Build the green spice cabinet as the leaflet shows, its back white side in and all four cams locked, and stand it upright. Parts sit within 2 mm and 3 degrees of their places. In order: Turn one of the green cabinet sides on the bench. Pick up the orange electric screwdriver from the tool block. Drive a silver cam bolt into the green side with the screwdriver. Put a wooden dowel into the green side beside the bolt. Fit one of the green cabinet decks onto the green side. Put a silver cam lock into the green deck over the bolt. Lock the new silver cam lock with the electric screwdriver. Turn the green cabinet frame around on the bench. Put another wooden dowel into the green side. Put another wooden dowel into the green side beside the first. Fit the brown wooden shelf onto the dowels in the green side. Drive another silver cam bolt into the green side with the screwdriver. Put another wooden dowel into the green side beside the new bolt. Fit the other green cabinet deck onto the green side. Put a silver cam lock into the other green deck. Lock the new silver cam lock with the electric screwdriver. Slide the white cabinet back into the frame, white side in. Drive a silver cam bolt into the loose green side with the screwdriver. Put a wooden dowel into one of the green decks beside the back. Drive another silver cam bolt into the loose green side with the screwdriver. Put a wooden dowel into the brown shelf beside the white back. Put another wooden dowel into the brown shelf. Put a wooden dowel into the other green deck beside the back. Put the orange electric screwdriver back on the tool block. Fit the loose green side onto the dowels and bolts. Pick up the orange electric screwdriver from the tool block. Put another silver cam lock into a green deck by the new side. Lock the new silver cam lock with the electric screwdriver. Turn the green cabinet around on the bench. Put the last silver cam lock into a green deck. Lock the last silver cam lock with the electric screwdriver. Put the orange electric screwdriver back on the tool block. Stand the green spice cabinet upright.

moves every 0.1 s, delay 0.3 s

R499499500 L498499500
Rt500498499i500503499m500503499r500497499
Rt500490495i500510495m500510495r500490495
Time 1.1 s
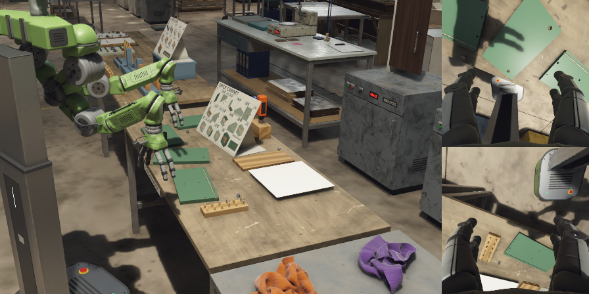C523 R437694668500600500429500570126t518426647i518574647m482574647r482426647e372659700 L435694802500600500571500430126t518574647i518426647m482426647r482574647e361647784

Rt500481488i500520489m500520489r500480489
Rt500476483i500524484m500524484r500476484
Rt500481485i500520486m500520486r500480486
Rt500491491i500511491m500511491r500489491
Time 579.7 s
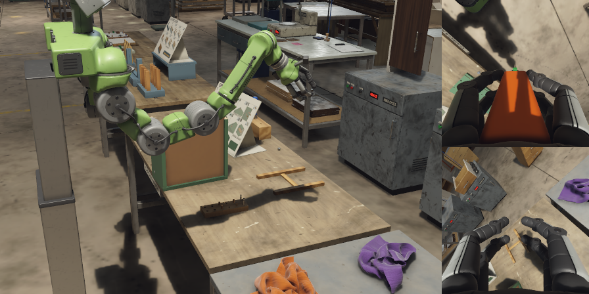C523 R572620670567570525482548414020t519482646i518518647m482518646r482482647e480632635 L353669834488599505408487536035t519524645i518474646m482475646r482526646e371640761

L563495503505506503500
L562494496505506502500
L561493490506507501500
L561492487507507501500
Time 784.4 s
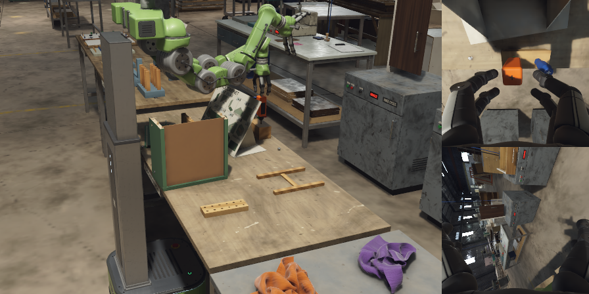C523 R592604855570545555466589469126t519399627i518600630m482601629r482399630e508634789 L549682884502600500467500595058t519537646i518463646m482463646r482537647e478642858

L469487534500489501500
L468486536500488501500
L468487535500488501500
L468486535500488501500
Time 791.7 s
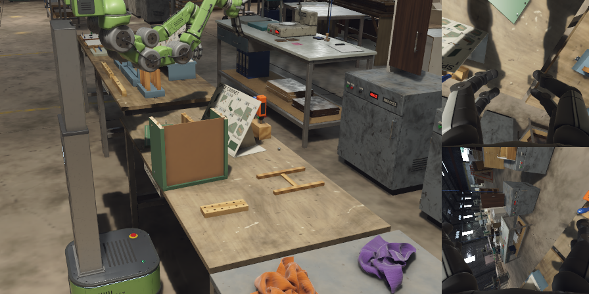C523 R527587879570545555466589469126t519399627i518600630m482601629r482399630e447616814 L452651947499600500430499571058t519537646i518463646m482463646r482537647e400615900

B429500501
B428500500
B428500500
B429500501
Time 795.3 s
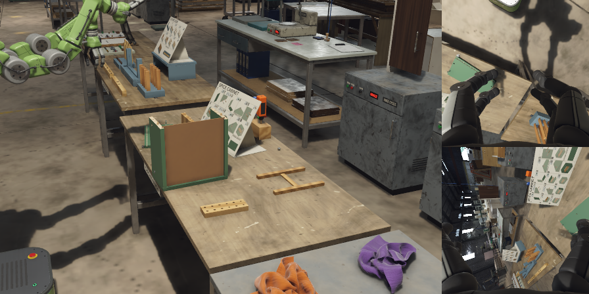C523 R406586833570545555467589469126t519399627i518600630m482601629r482399630e323616766 L330651901500600500429499571058t519537646i518463646m482463646r482537647e276615853

B508503500
B514505500
B520507500
B526509500
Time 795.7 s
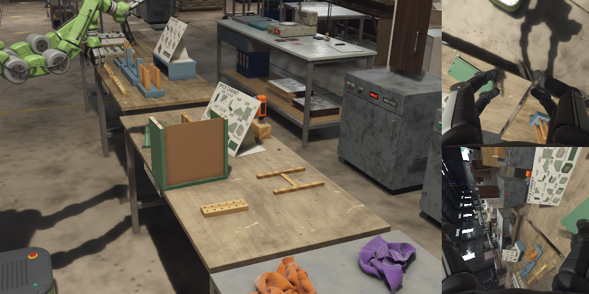C523 R406586833570545555467589469126t519399627i518600630m482601629r482399630e323616767 L331650901500600500429499571058t519537646i518463646m482463646r482537647e276615853

B531511500
B535513500
B539514500
B542515500
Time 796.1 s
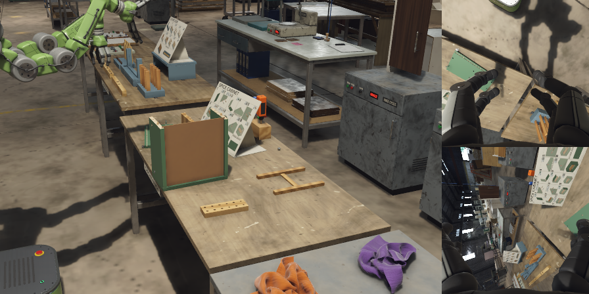C523 R414586840570545555466589469126t519399627i518600630m482601629r482399630e330616772 L338650908500600500429499571058t519537646i518463646m482463646r482537647e283615859

B545516500
B547517500
B548518500
B549518500
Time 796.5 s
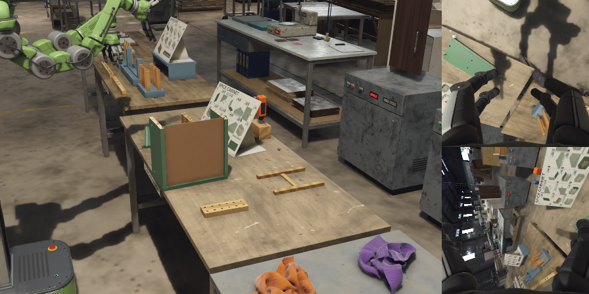C523 R429586853570545555467589469126t519399627i518600630m482601629r482399630e344616784 L353650920500600500429499571058t519537646i518463646m482463646r482537647e297615871

B549517500
B549517500
B547517500
B545517500
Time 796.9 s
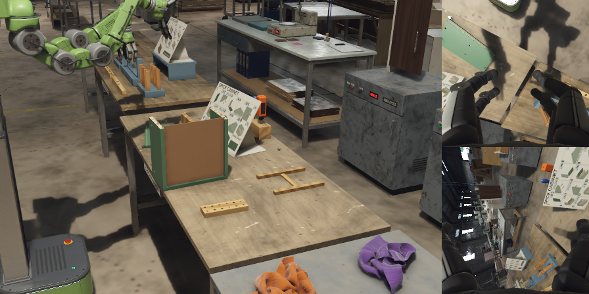C523 R446587868570546555466589469126t519399627i518600630m482601629r482399630e360616799 L370651936499600500429499571058t519537646i518463646m482463646r482537647e313615886

B542515500
B539514500
B535513500
B530511499
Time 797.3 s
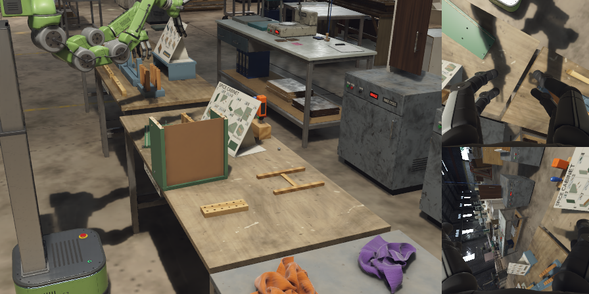C523 R463587882570546555466589469126t519399627i518600630m482601629r482399630e377616814 L387651950499600500429499571058t519537646i518463646m482463646r482537647e330615900

B526509500
B520507500
B514505500
B509503500
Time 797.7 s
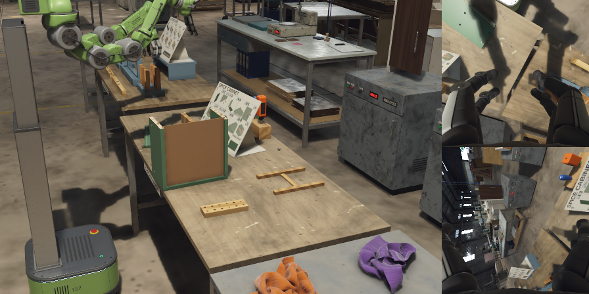C523 R474587893570546555466589469126t519399627i518600630m482601629r482399630e390616825 L399651961499600500430499571058t519537646i518463646m482463646r482537647e342615911

hold
hold
hold
hold
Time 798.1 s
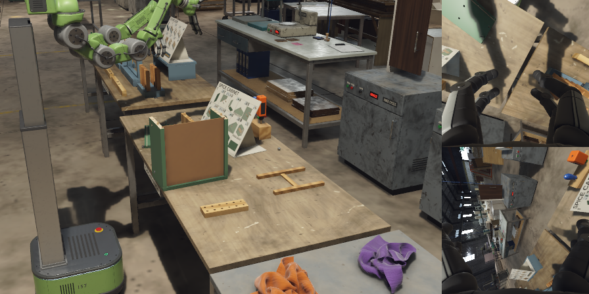C523 R479587896570546555466589469126t519399627i518600630m482601629r482399630e395616829 L403651964499600500430499571058t519537646i518463646m482463646r482537647e348615916

hold
hold
hold
hold
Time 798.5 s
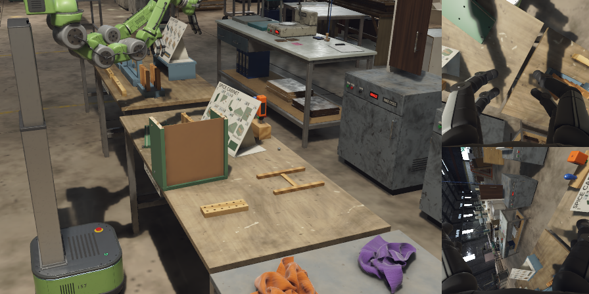C523 R478586896570545555467589469126t519399627i518600630m482601629r482399630e395616830 L402650964500600500429499571058t519537646i518463646m482463646r482537647e348615916

hold
hold
hold
R496505497500501501500t500501501i500498502m500498502r500502502
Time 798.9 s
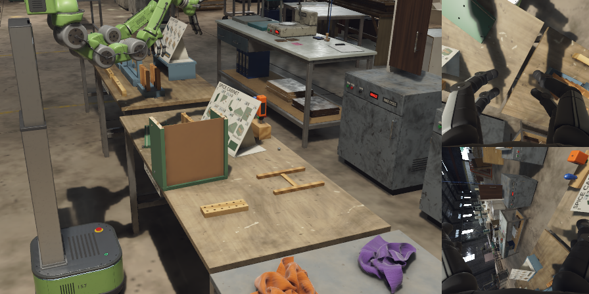C523 R479587896570546555466589469126t519399627i518600630m482601629r482399630e395616830 L403651964499600500429499571058t519537646i518463646m482463646r482537647e348615916

R494512496499501503500t500505504i500492506m500492506r500508506
R489523495498502505500t500501501i500498502m500498502r500502502
R483533493497504507500t500506504i500491506m500491506r500509506
R480540491496505509500t499500500i500503498m500503498r500497498
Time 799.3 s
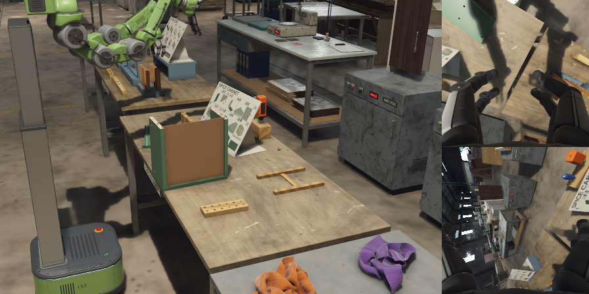C523 R478588896570547554465588469126t519399627i518600630m482600630r482400630e395617830 L403651964499600500429499571058t519537646i518463646m482463646r482537647e348615916

R478544490496505510500i500503497r500497497
R477546491496505510500t500498499
R478546491495505511500
R479547490495505511500
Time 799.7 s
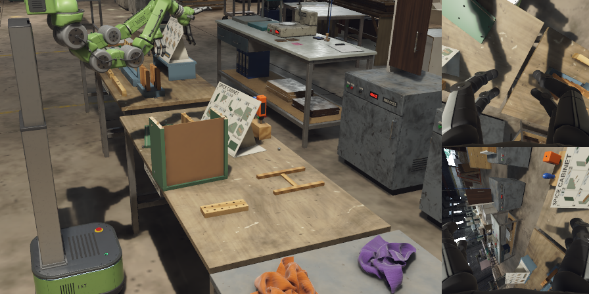C523 R471604893567557548454582468126t518403630i518595634m482596634r482404634e390624829 L403651964499600500429499571058t519537646i518463646m482463646r482537647e348615916

R478547491495505511500m500500499
R478547491496505511500
R478546491496505510500
R478546491495505510500
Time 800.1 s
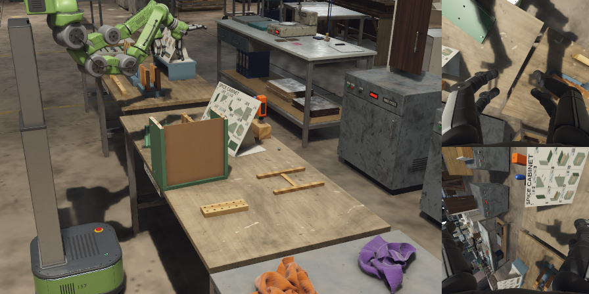C523 R461625889560570539439572467126t518402630i518598631m482599631r482402631e384634827 L403651964499600500429499571058t519537646i518463646m482463646r482537647e348615916

R478546491495505511500
R478546491496505511500
R479546491496505510500
R479547491496505510500
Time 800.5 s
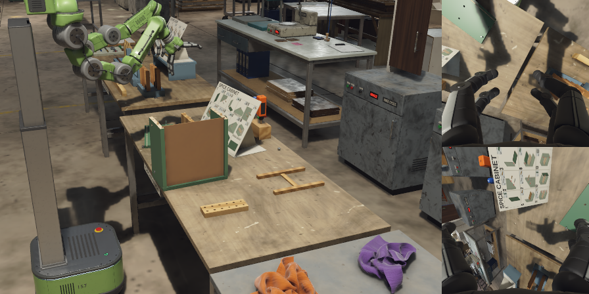C523 R451646886551580530426559468126t518402630i518598631m482598631r482402631e377643824 L403651964499600500429499571058t519537646i518463646m482463646r482537647e348615916

R478547490495505511500
R478546490495505511500
R478547491496505510500
R479547491496504510500
